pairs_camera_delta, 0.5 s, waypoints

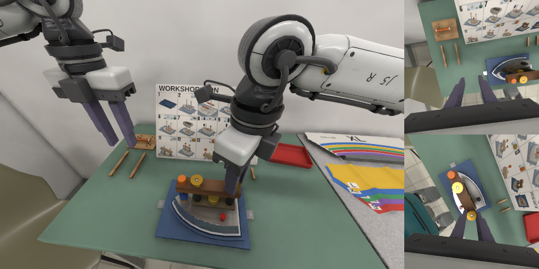R 74 112 310, 0 78 63, 64 -48 59, 27. L -199 15 336, 0 78 63, 99 7 -9, 40. Base. Camera 444, 0 -78 -63

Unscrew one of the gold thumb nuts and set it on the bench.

R: position x=+0 y=+0 z=+0 rotation rx=+0.0 ry=-8.7 rz=-7.1 grip=+15 | L: position x=+0 y=+0 z=+0 rotation rx=+0.0 ry=+0.0 rz=+0.1 | base forward=+0 left=+0 turn_left=+0.0
